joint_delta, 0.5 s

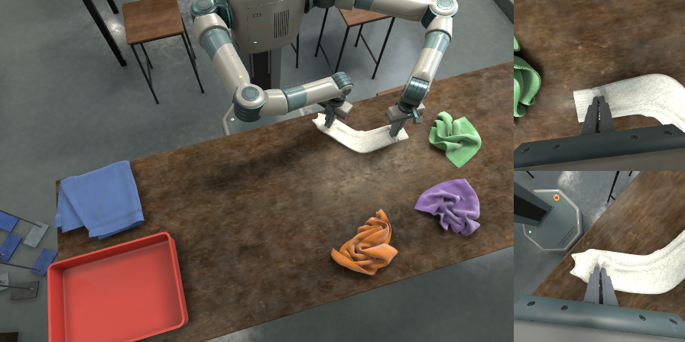R joints 90 -3 -98 95 -91 82 -27, 489 150 21, 0 0 -100, 82 58 0, 3. L joints 90 59 -98 102 -95 79 -136, 609 389 22, 9 0 -100, 0 -100 0, 3. Torso joints 716. Base. Camera 1141 -300 1238, -40 7 -91, 27 96 -4

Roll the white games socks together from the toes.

R499501499505498499505515 L498505500499500498495510 B500500500
